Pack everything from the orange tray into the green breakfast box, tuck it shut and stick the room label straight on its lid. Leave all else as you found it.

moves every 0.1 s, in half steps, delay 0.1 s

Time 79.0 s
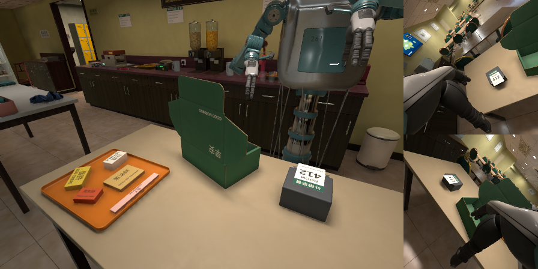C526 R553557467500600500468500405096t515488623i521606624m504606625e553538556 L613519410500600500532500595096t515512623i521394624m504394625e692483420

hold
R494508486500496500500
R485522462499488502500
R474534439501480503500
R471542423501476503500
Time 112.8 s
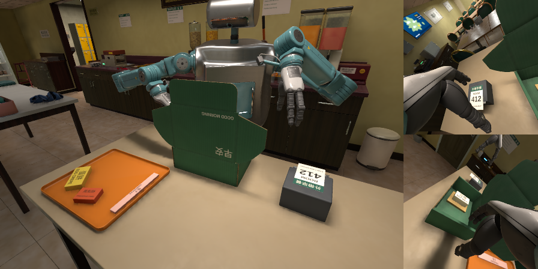C526 R470579429500600500575500433069t515504625i521588625m504588625e403545494 L562554391500600500503500600096t515512623i521394624m504394625e622547429

R453500519500506500500e518564545
R433498523500516500500e530582557
R411498528501526503500
R407500526501534503500
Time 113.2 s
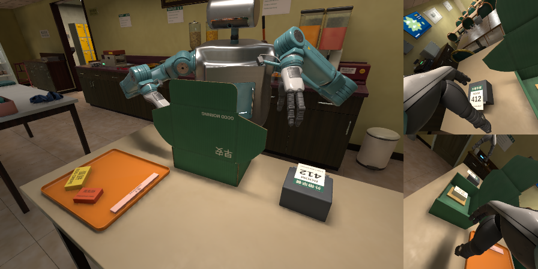C526 R458579433501600499569499428069t515504625i521588625m504589625e407556505 L562554391500600500503500600096t515512623i521394624m504394625e622547428

R417502520502538501500
R429502510502540501500
R437500505502540501500
R445500504501540503500
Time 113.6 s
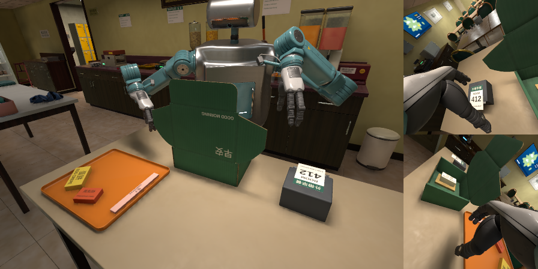C526 R441579437501600500548499412069t515504625i521588625m504589625e413566516 L562554391500600500503500600096t515512623i521394624m504394625e622547429

R450500502501540503500
R453502500502538501500
R454502498500538500500
R457502497499538502500
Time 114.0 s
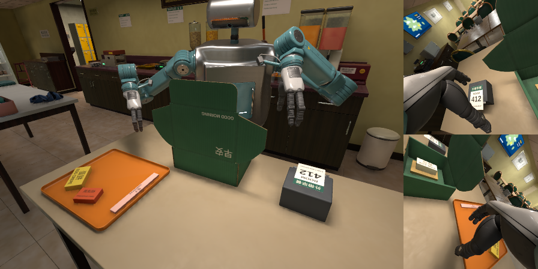C526 R431579437501600501522500402069t515504625i521588625m504589625e416568520 L562554391500600500503500600096t515512623i521394624m504394625e622547429

R460500496499540502500
R462500495500540500500e497490507
R461502494500538500500e493486505
R461502492500538500500
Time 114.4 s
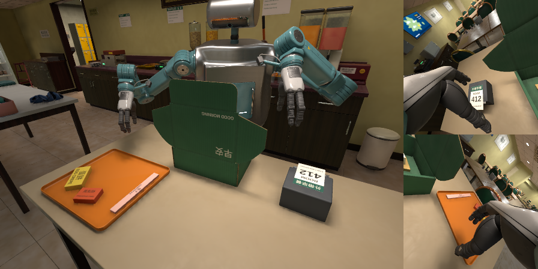C526 R423579436501600500493500400069t515504625i521588625m504589625e417569521 L562554391500600500503500600096t515512623i521394624m504394625e622547429

R461502490500538500500
R462504486499538502500
R462504486501538503500
R462504482502538501500
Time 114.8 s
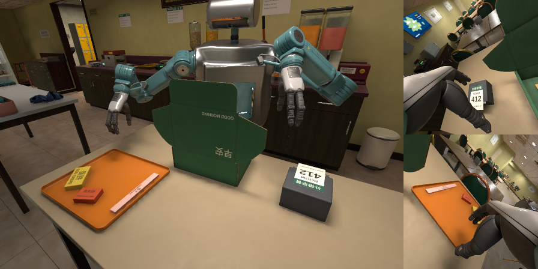C526 R414580434500600500466500406069t515504625i521588625m504589625e415567520 L562554391500600500503500600096t515512623i521394624m504394625e622547428

R461506479500538500500
R459508474500538500500
R461508470499538502500
R462510464499540502500
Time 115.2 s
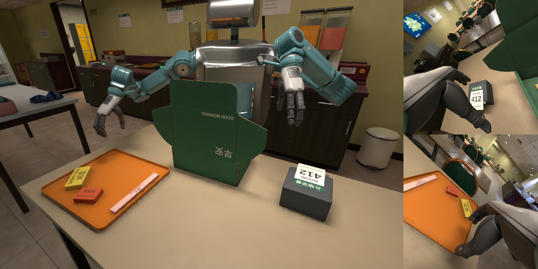C526 R406581429501600501441501419069t515504625i521588625m504589625e412564516 L562554391500600500503500600096t515512623i521394624m504394625e622547428

R463512457500538500500
R463516444500538500500
R463518435500538500500e477454433
R466518432499536502500e484458428
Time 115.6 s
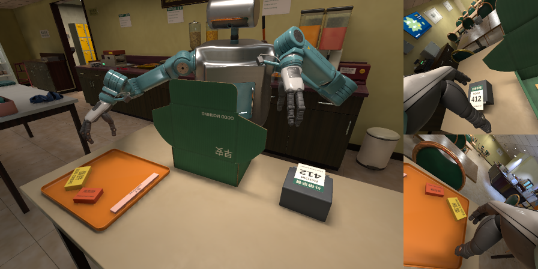C526 R398584419501600501421501439069t515504625i521588625m504589625e407558506 L562554391500600500503500600096t515512623i521394624m504394625e622547428

R467518435497532501500e496476427
R468518433497532501500e513508419
R468522424498532499500e528532405
R470522421500532500500e539532397
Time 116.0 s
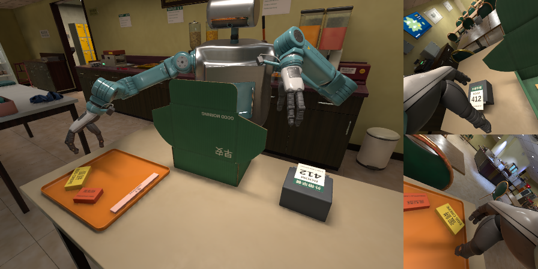C526 R391588406500600500408500460069t515504625i521588625m504589625e406553490 L562554391500600500503500600096t515512623i521394624m504394625e622547429

R473520427500530500500
R480514441499524502500
R491510464499514502500
R499504484
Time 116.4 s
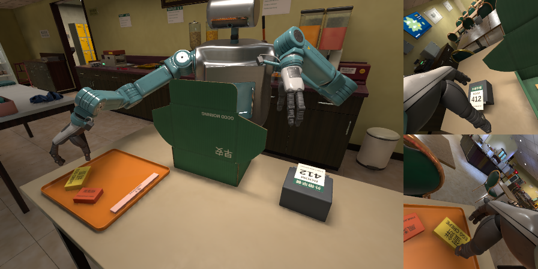C526 R385591392500600501402500479069t515504625i521588625m504589625e414558471 L562554391500600500503500600096t515512623i521394624m504394625e622547429

R502502496
hold
hold
hold
R499522502
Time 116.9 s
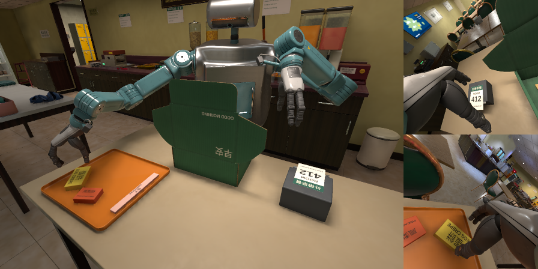C526 R385592391500600500402500480069t515504625i521588625m504589625e416558468 L562554391500600500503500600096t515512623i521394624m504394625e622547429

R496546503
R498564504
R499564502
R499556502
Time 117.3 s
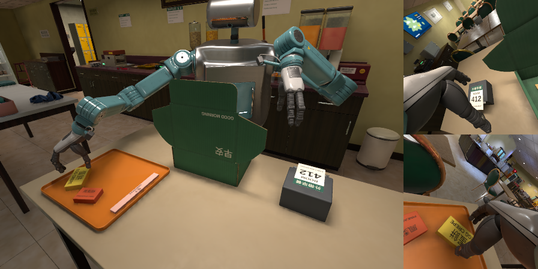C526 R384600392500600500402500480069t515504625i521588625m504589625e416561469 L562554391500600500503500600096t515512623i521394624m504394625e622547429

R500540500
R500522500
hold
R500502500
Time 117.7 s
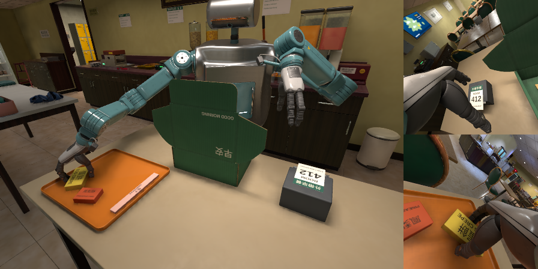C526 R384609392500600500402500480069t515504625i521588625m504589625e418564470 L562554391500600500503500600096t515512623i521394624m504394625e622547429

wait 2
Rt500504500i500495500m500495500
hold
Rt500504500i500495500m500495500
Rt500504500i500495500m500495500
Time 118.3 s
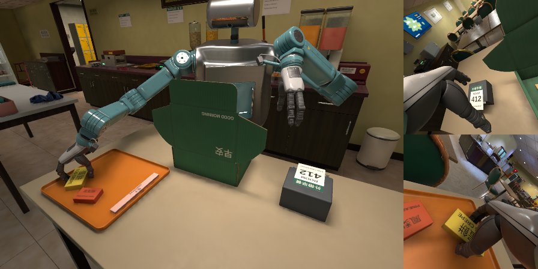C526 R384609392500600500402500480062t515507625i521585625m504585626e418564470 L562554391500600500503500600096t515512623i521394624m504394625e622547429

Ri500495500m500495500
Rt500504500i500495500m500495500
Rt500504500i500495500m500495500
Rt500499500i500495500m500495500
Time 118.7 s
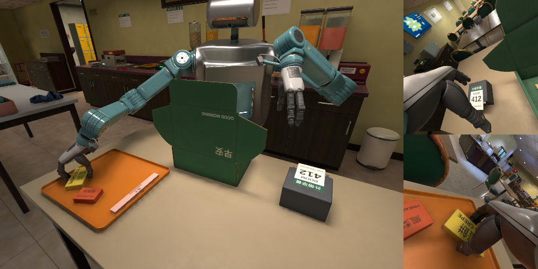C526 R384609392500600500402500480052t515511625i521579625m504579626e418564470 L562554391500600500503500600096t515512623i521394624m504394625e622547429

Rt500503500i500499500m500499500
Rt500509499i500497499m500499499
Rt501514499i500495499m500499499
Ri500494499m500497499
R500488500t501512499i500491499m500494499
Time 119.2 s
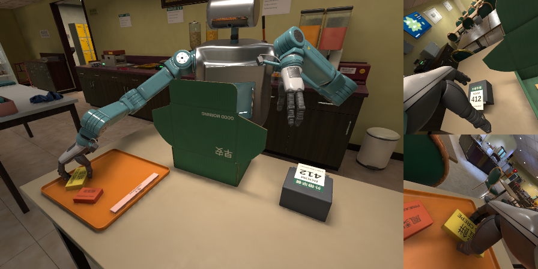C526 R384609392500600500402500480050t515513624i521577625m504578625e418564470 L562554391500600500503500600096t515512623i521394624m504394625e622547429

R500470500
R500454500t500512499m500494499
R500444500
R500452500
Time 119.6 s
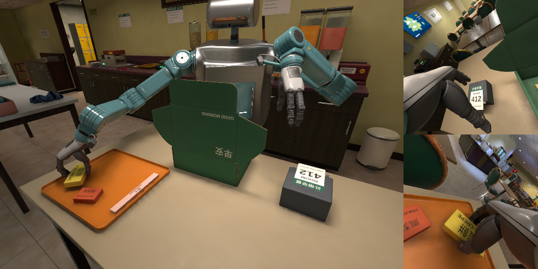C526 R384604392500600500402500480047t515513625i521576625m504576625e417563470 L562554391500600500503500600096t515512623i521394624m504394625e622547429

R500474500
R500492500
hold
hold
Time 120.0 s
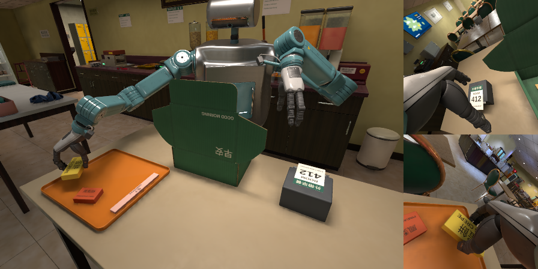C526 R384597392500600500402500480047t515514625i521575625m504576625e416561469 L562554391500600500503500600096t515512623i521394624m504394625e622547429

R514494522500488500500
R526488546500476500500e461484570
R537482567500468500500
R540480573501464498500
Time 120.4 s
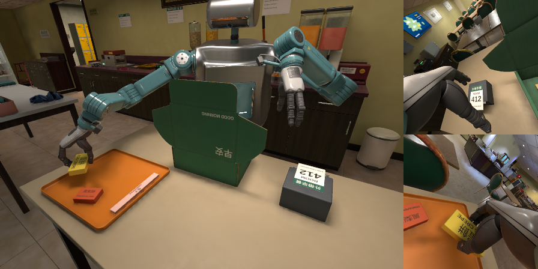C526 R388596398499600500405499469046t515514625i521575625m504576625e413559476 L562554391500600500503500600096t515512623i521394624m504394625e622547429

R536484562501468498500
R529486550501474498500e467428568
R527488540501478498500e477438551
R532488540501476498500e493488555
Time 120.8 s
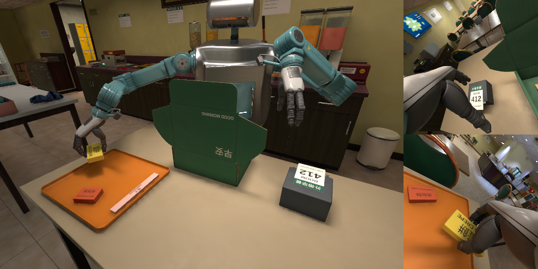C526 R395593410500600500414500450046t515514625i521575625m504576625e404548494 L562554391500600500503500600096t515512623i521394624m504394625e622547429

R535486551501472498500e511544563
R535486566501470498500e524570578
R536482568500466500500e529562578
R538480563500462500500
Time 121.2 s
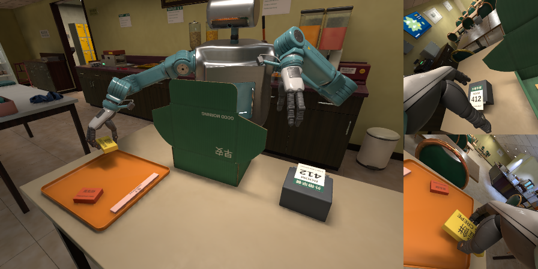C526 R402590421501600500426501433046t515514625i521575625m504576625e406553507 L562554391500600500503500600096t515512623i521394624m504394625e622547429

R541482553500462500500
R542486542500462500500
R542488534500460500500
R541490526500460500500
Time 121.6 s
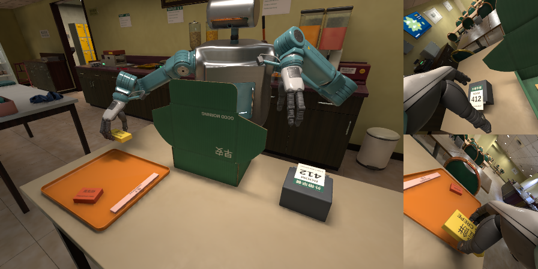C526 R411587432500600500447500415046t515514625i521575625m504576625e412561520 L562554391500600500503500600096t515512623i521394624m504394625e622547428

R540490522500462500500
R540492519501462498500
R540492515503460499500
R539492512500460500500
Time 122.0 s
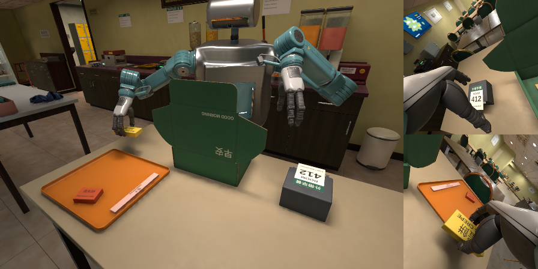C526 R419585437500600500473500404046t515514625i521575625m504576625e415564526 L562554391500600500503500600096t515512623i521394624m504394625e622547428

R539492508500460500500
R537494507501462498500
R538494503501462498500e493488501
R538494500500462500500
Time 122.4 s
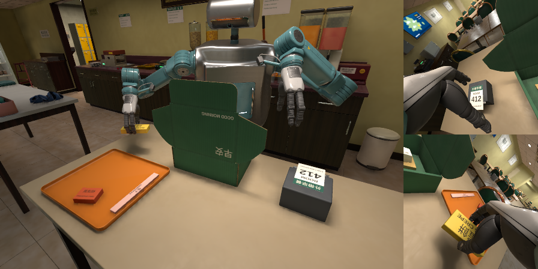C526 R427583438500600500502500400046t515514625i521575625m504576625e416563528 L562554391500600500503500600096t515512623i521394624m504394625e622547428

R539494501500460500500
R540494500500460500500
R541494498501462498500
R544494497501462498500
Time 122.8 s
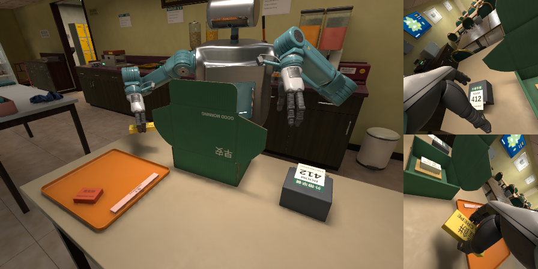C526 R436582438500600500530500405046t515514625i521575625m504576625e414561526 L562554391500600500503500600096t515512623i521394624m504394625e622547429

R546496496500462500500
R552496494500460500500
R558494490500460500500
R564494487500462500500
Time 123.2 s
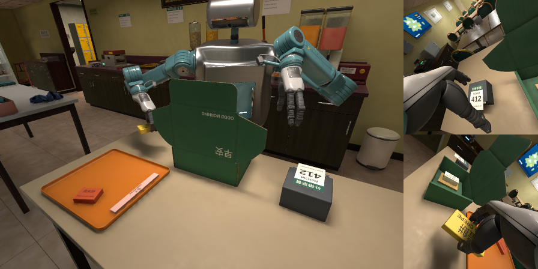C526 R446581437500600500556500417046t515514625i521575625m504576625e410557521 L562554391500600500503500600096t515512623i521394624m504394625e622547429

R579494479499462497500
R592494471499464497500e463402415
R596496467500474500500
R595498464500484500500e488336383
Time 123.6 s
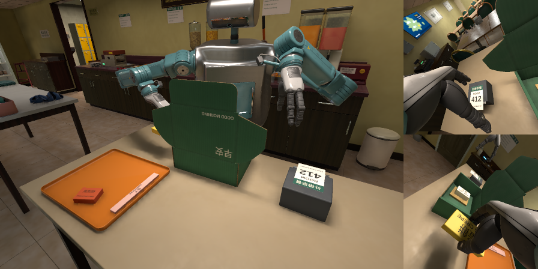C526 R463580432500600500575500434046t515514625i521575625m504576625e403544507 L562554391500600500503500600096t515512623i521394624m504394625e622547429

R595498460498490499500e521332370
R601498456499490497500e553354359
R605508458499490497500e570394361
R601524462499488497500
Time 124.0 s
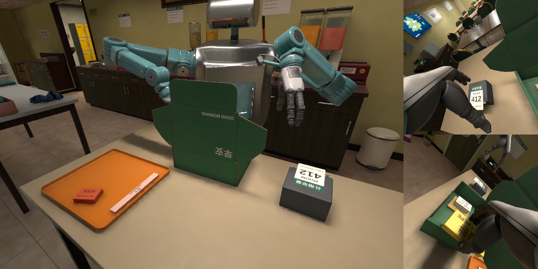C526 R483580424499600500581501441046t515514625i521575625m504576625e406510480 L562554391500600500503500600096t515512623i521394624m504394625e622547428

R574554476499484497500
R539586492499482497500
R512602503499484497500
R502598505499488497500
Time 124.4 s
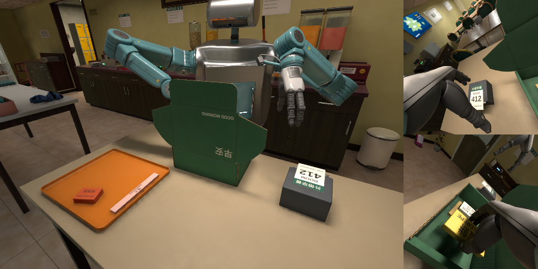C526 R496593420499600501587501450046t515514625i521575625m504576625e419504457 L562554391500600500503500600096t515512623i521394624m504394625e622547429

R501578503
R499554502e503538486
R500528500e504520491
R500510500e498508499
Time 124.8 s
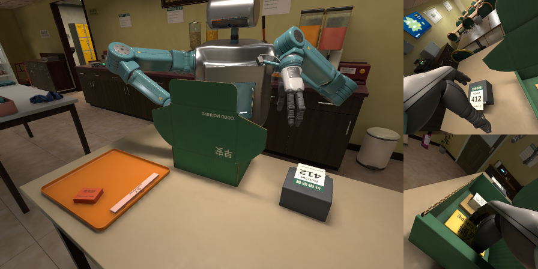C526 R496608421500600500589500454046t515514625i521575625m504576625e420516452 L562554391500600500503500600096t515512623i521394624m504394625e622547429

hold
hold
hold
Rt501508499i500495499m500497499
R500498500t500502500i500499500m500499500
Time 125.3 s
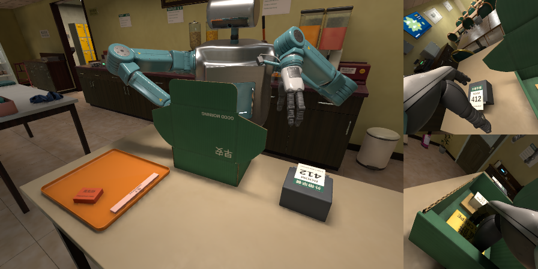C526 R496609420500600500589500454046t515514625i521575625m504576625e420517452 L562554391500600500503500600096t515512623i521394624m504394625e622547428

R500496500t500499500i500501500m500501500
R500492500t500499500i500502500m500502500
R503468499500498500500t500499500i500502500m500502500e512458497
R506442496t500498500i500502500m500502500
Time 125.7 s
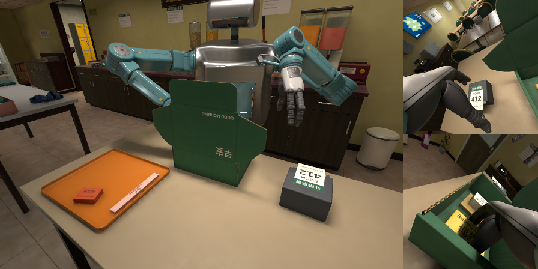C526 R496607420500600500589500454050t515512625i521577625m504577625e420516452 L562554391500600500503500600096t515512623i521394624m504394625e622547428

R511436492500496500500t500494500i500507500m500507500
R512444490t500494500i500509500m500509500e539418497
R513450486502496501500t500497500e552418494
R511452486500496500500e534440503
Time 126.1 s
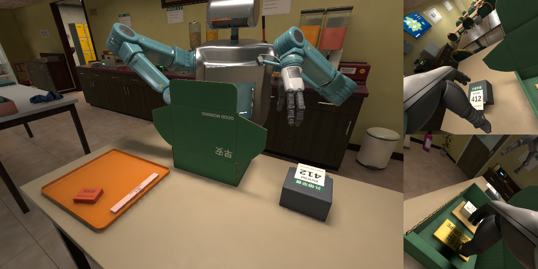C526 R498595419500600500590500456063t515507625i521585625m504585625e426501451 L562554391500600500503500600096t515512623i521394624m504394625e622547428

R493448492500500500500e493468528
R467446504500506500500e452492557
R434460521500514500500e431502582
R410482534502522501500
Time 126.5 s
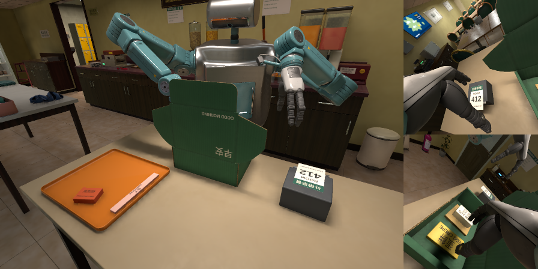C526 R494584418500600500589500454065t515507625i521587625m504587625e426492457 L562554391500600500503500600096t515512623i521394624m504394625e622547429

R398494541502528501500
R395498542500528500500e429538628
R400498540500526500500e451526623
R407498539502524501500e481494604
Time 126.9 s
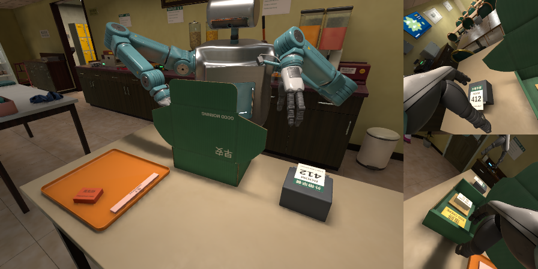C526 R473583426501600499579499439065t515507625i521587625m504587625e410498480 L562554391500600500503500600096t515512623i521394624m504394625e622547428

R406498539501524503500e499474598
R398496540501528503500e507476599
R390498533502530501500e510484594
R386498520502534501500e512490577
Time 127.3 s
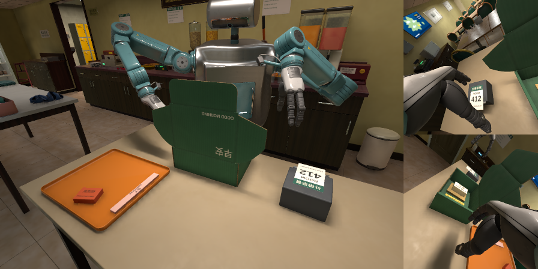C526 R454582434501600499566499425065t515507625i521587625m504587625e408496502 L562554391500600500503500600096t515512623i521394624m504394625e622547429

R391498496501536503500
R403500466503538504500
R421502437501538503500
R443504412502534501500
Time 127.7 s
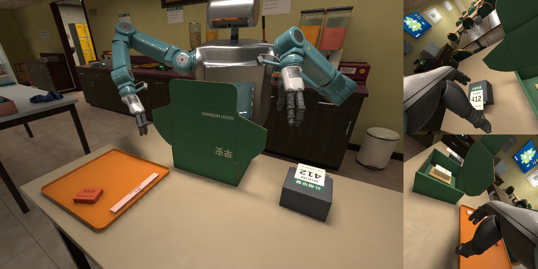C526 R433582431501600500545500411065t515507625i521587625m504587625e409495512 L562554391500600500503500600096t515512623i521394624m504394625e622547429

R456502399500532500500e499496411
R464504391499532502500e507490399
R468504391499530502500e515490396
R468506391497528501500
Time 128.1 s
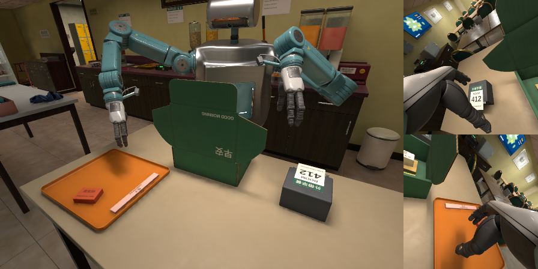C526 R423583411500600501523501403065t515507625i521587625m504587625e408495495 L562554391500600500503500600096t515512623i521394624m504394625e622547428

R466510392497526501500
R463516393497524501500
R459522398497522501500
R453526399499520502500
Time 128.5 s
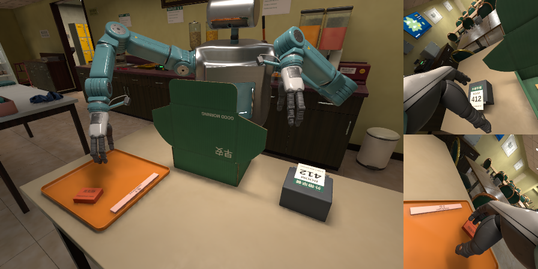C526 R416585389500600501505501400065t515507625i521587625m504587625e412498476 L562554391500600500503500600096t515512623i521394624m504394625e622547428

R452530410499516502500
R456530425498514499500e522554433
R467522448
R483512472497504501500
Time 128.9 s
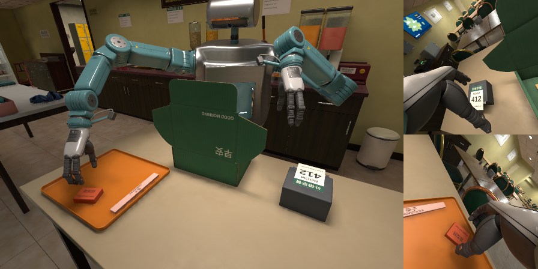C526 R406591372501600501494501400065t515507625i521587625m504587625e415509460 L562554391500600500503500600096t515512623i521394624m504394625e622547428

R495506488
hold
hold
hold
R501522498
